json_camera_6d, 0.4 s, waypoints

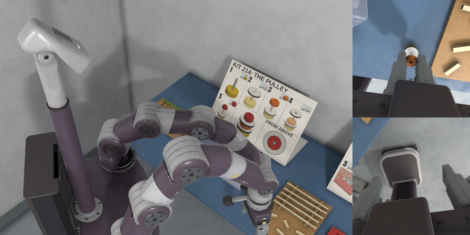R 233 326 1215, 0 71 70, 23 68 -69, 94. L 283 319 1489, -1 71 70, 75 47 -47, 18. Base. Camera 1319, 0 -71 -70
{"right": {"position": [0.233, 0.326, 1.215], "rotation": [0.974, -0.163, 0.160, 0.229, 0.682, -0.694], "gripper": 0.094}, "left": {"position": [0.283, 0.319, 1.489], "rotation": [0.666, -0.521, 0.534, 0.746, 0.475, -0.468], "gripper": 0.018}, "base": [0.000, 0.000, 0.000]}

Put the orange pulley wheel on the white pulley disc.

{"right": {"position": [0.233, 0.326, 1.215], "rotation": [0.974, -0.163, 0.160, 0.228, 0.682, -0.695], "gripper": 0.094}, "left": {"position": [0.284, 0.324, 1.494], "rotation": [0.666, -0.521, 0.534, 0.746, 0.474, -0.468], "gripper": 0.000}, "base": [0.000, 0.000, 0.000]}
